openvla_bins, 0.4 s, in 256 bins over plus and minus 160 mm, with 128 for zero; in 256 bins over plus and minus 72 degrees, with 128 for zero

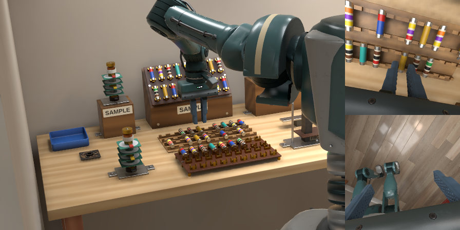R 777 -79 1133, 7 94 34, 87 11 -48, 110. L 80 12 1718, 7 94 33, -96 15 -23, 17. Base. Camera 648, -7 -94 -34

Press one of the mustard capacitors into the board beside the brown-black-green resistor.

128 128 128 128 128 128 255 127 131 130 128 128 128 39 128 128 128
